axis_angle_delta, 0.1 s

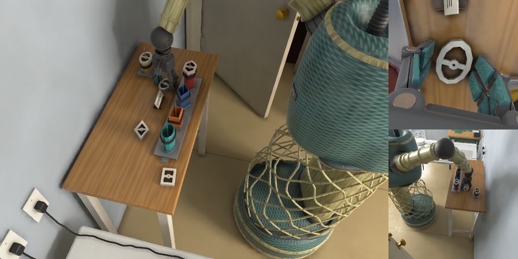R 666 -238 859, 0 0 -100, 87 -50 0, 67. Base. Camera 539 725 1811, 0 -60 -80, -100 -1 1

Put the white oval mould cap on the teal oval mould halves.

position: -0.1 0.0 0.1; rotation: 0.15 -0.98 0.11 0.1; gripper: 4.8
base: 0.0 0.0 0.0
